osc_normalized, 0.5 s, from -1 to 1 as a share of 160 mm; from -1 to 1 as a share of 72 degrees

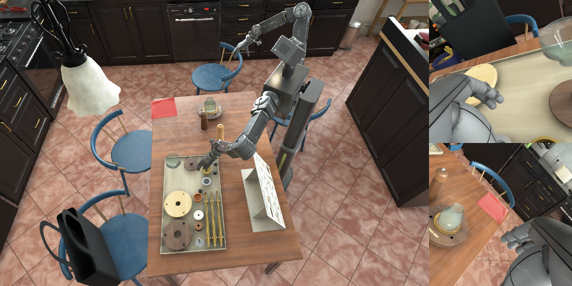R 462 -259 393, 0 0 -100, 71 71 0, 81, tips 13 -10 103, 18 89 104, 3 90 105, -11 90 102, -24 88 86. L 280 510 131, 17 -7 -98, -35 -94 1, 72, tips 13 3 104, 20 -81 106, 6 -81 105, -8 -33 55, -18 -32 50. Base. Camera -218 1164 1516, 31 -49 -81, -84 -54 0

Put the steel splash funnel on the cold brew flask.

[0.002, 0.003, 0.000, 0.000, 0.000, 0.000, -1.00, 0.000, 0.000, 0.000, 0.000, 0.000, 0.000, 0.000, 0.000, 0.000, 0.000, 0.000, 0.000, 0.000, 0.000, 0.000, -0.185, 0.197, -0.386, 0.024, 0.102, 0.154, -0.78, 0.000, 0.000, 0.000, 0.000, 0.000, 0.000, 0.000, 0.000, 0.000, 0.000, 0.000, 0.000, 0.000, 0.000, 0.000, 0.000, 0.000, 0.000]
